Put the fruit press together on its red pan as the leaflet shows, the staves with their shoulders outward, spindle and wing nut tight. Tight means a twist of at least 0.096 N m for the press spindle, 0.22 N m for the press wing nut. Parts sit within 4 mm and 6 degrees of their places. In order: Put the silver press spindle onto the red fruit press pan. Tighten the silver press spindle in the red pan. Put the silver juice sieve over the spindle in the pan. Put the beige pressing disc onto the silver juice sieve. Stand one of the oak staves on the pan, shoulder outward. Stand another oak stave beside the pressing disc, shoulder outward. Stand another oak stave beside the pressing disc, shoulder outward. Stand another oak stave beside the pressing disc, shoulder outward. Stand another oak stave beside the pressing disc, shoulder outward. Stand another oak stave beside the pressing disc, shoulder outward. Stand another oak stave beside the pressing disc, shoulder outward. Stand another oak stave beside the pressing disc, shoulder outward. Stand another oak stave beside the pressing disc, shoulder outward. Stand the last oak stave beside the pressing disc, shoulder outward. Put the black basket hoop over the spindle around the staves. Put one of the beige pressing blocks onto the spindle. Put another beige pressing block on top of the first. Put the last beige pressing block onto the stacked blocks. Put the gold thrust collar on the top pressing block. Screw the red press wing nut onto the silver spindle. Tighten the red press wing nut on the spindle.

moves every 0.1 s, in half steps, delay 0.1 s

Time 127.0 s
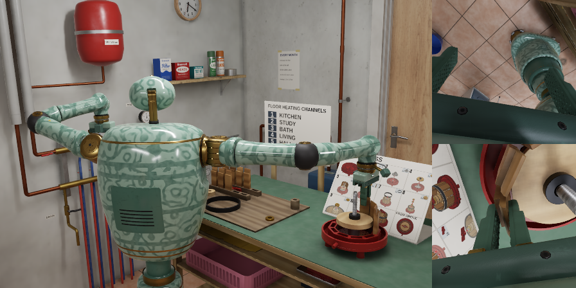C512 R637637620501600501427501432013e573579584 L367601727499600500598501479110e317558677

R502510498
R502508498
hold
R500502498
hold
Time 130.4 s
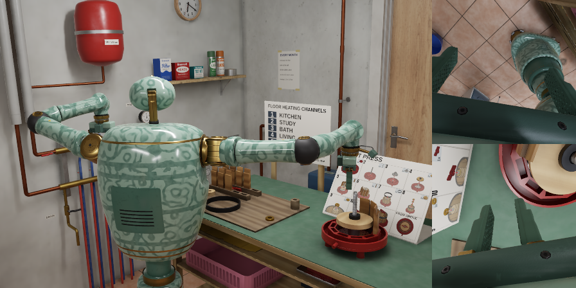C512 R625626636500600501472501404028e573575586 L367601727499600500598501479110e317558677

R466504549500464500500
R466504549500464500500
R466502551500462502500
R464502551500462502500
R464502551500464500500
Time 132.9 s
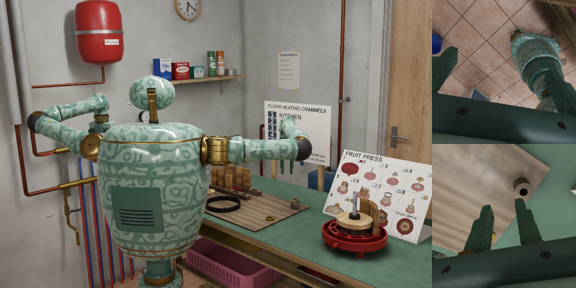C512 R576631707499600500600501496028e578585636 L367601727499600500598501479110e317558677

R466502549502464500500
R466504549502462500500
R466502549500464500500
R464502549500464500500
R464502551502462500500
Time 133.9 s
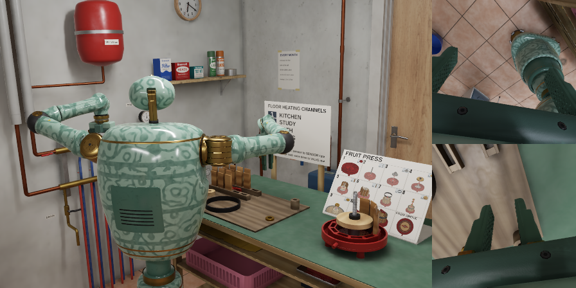C512 R558633733500600499581501559028e566584662 L367601727499600500598501479110e317558677

hold
R500500498
B500501501
B504504506
B510511516
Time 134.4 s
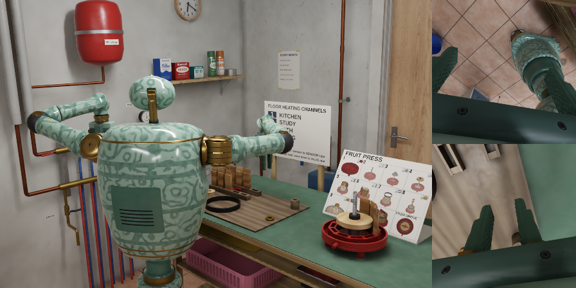C512 R558633734500600500580500560028e566584663 L367601727499600500598501479110e316558677

B514518524
B517521528
B517520528
B513515522
B507508511
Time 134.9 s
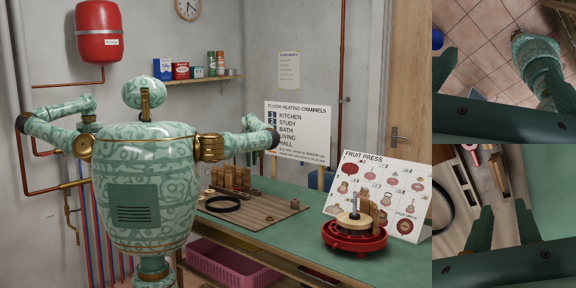C512 R539633753500600500575500567028e554584683 L350601730499600499599500488110e304558675

hold
hold
hold
hold
hold
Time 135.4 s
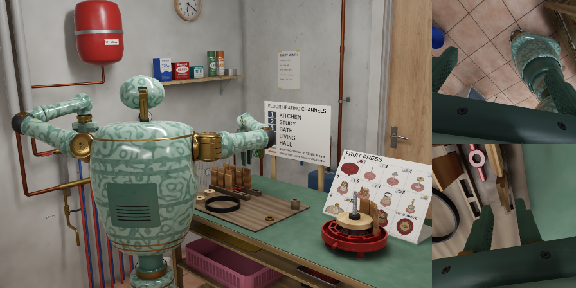C512 R536633757500600500573500568028e551584687 L347601729499600500599501490110e302558675

hold
R502518498
R502536496500498500500
R502542498
R502540498
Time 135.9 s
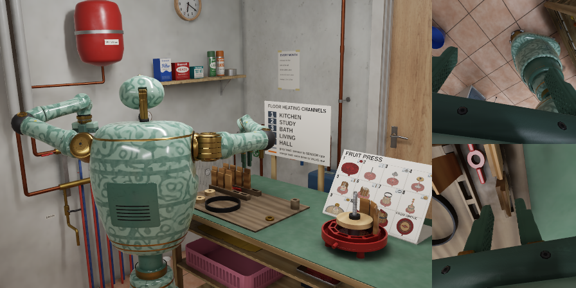C512 R536637757500600500573500568028e552586686 L347601730499600500599501490110e302558675

R500542498
R500538498
R500522500
R500508500
R500500498
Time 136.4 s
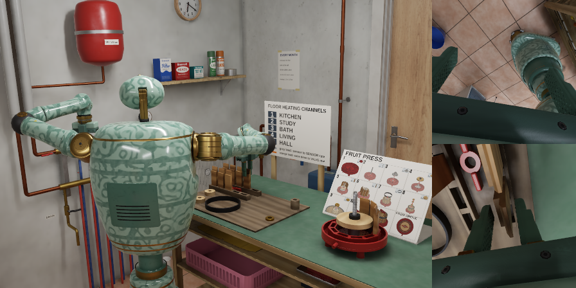C512 R536647757500600500573500568028e551591686 L347601730499600500599501490110e302558675

R500498498
hold
R500498500500500500472
hold
hold
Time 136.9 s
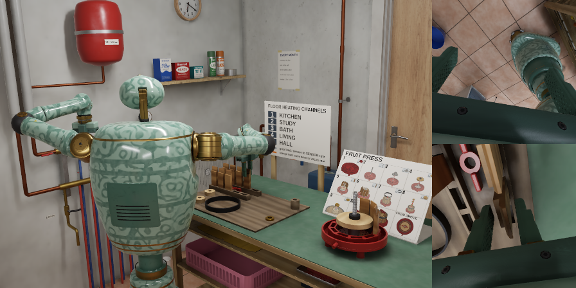C512 R536647757500600500573500568015e551591686 L347601730499600500599501490110e302558675

hold
hold
hold
R500494500
R500472500
R500450500
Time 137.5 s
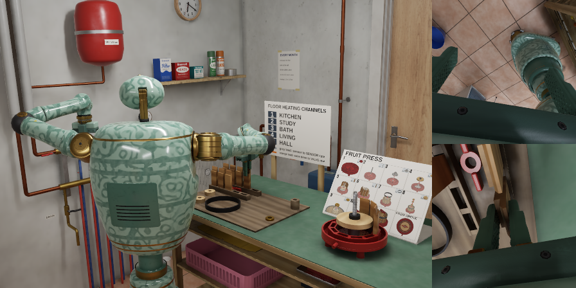C512 R536646757500600500573501568013e551591686 L347601730499600499599501490110e302558675

R502462498
hold
hold
hold
hold
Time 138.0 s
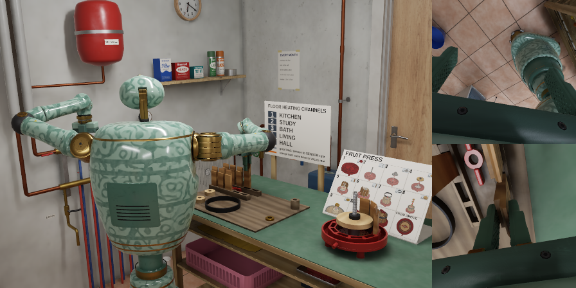C512 R536640757500600500573500569013e552587686 L347601730499600499599501490110e302558675

hold
R498498500
hold
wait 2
R510480481500506500500
R523462464500512500500
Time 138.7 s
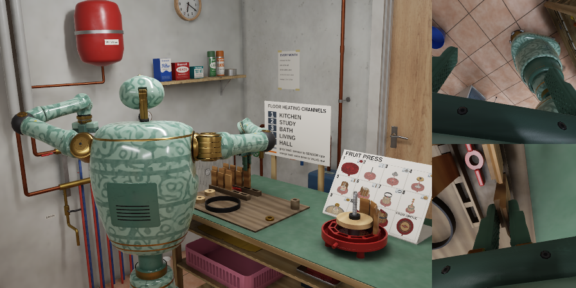C512 R536640757500600500573500569013e552587686 L347601730499600500599501490110e302558675

R530464453500518500500
R534474451500524500500
R529484457500530502500
R523490466498534502500
R529488459498536500500
